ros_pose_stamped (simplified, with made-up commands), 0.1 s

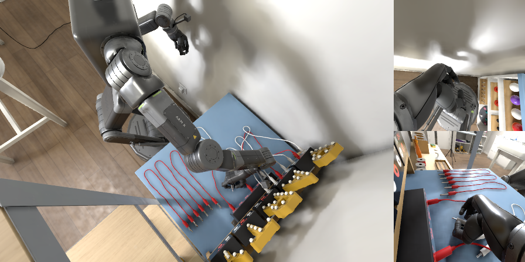R 281 -597 11, -11 -41 -91, -97 25 0, 8, tips 18 30 107, 18 63 108, 6 43 75, -10 40 66, -21 39 60. L 261 114 110, 3 -64 -77, -54 -66 53, 8, tips 18 -31 106, 18 -63 108, 7 -44 74, -10 -41 66, -21 -39 60. Base. Camera 77 -608 940, 13 33 -94, 96 -30 3
right_pose: {position: {x: 0.2813, y: -0.5966, z: 0.0105}, orientation: {x: 0.600, y: -0.771, z: 0.130, w: 0.171}}
right_gripper: {position: 0.0079}
right_thumb: {thumb_x: 0.0176, thumb_y: 0.0303, thumb_z: 0.1069}
right_index: {index_x: 0.0177, index_y: 0.0630, index_z: 0.1078}
right_middle: {middle_x: 0.0062, middle_y: 0.0435, middle_z: 0.0746}
right_ring: {ring_x: -0.0100, ring_y: 0.0401, ring_z: 0.0662}
right_little: {little_x: -0.0215, little_y: 0.0392, little_z: 0.0598}
left_pose: {position: {x: 0.2607, y: 0.1137, z: 0.1100}, orientation: {x: 0.904, y: -0.260, z: 0.108, w: 0.322}}
left_gripper: {position: 0.0077}
left_thumb: {thumb_x: 0.0175, thumb_y: -0.0307, thumb_z: 0.1063}
left_index: {index_x: 0.0182, index_y: -0.0630, index_z: 0.1082}
left_middle: {middle_x: 0.0065, middle_y: -0.0437, middle_z: 0.0737}
left_ring: {ring_x: -0.0098, ring_y: -0.0406, ring_z: 0.0659}
left_little: {little_x: -0.0213, little_y: -0.0388, little_z: 0.0595}
base: {forward: 0.0000, left: 0.0000, turn_left: 0.000}

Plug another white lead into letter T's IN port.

right_pose: {position: {x: 0.2814, y: -0.5983, z: -0.0006}, orientation: {x: 0.601, y: -0.770, z: 0.131, w: 0.170}}
right_gripper: {position: 0.0082}
right_thumb: {thumb_x: 0.0176, thumb_y: 0.0301, thumb_z: 0.1069}
right_index: {index_x: 0.0176, index_y: 0.0632, index_z: 0.1081}
right_middle: {middle_x: 0.0061, middle_y: 0.0435, middle_z: 0.0748}
right_ring: {ring_x: -0.0101, ring_y: 0.0407, ring_z: 0.0657}
right_little: {little_x: -0.0211, little_y: 0.0393, little_z: 0.0599}
left_pose: {position: {x: 0.2609, y: 0.1140, z: 0.1099}, orientation: {x: 0.904, y: -0.260, z: 0.109, w: 0.322}}
left_gripper: {position: 0.0078}
left_thumb: {thumb_x: 0.0180, thumb_y: -0.0307, thumb_z: 0.1061}
left_index: {index_x: 0.0182, index_y: -0.0637, index_z: 0.1082}
left_middle: {middle_x: 0.0065, middle_y: -0.0430, middle_z: 0.0737}
left_ring: {ring_x: -0.0099, ring_y: -0.0403, ring_z: 0.0652}
left_little: {little_x: -0.0211, little_y: -0.0388, little_z: 0.0597}
base: {forward: -0.0001, left: 0.0003, turn_left: 0.001}
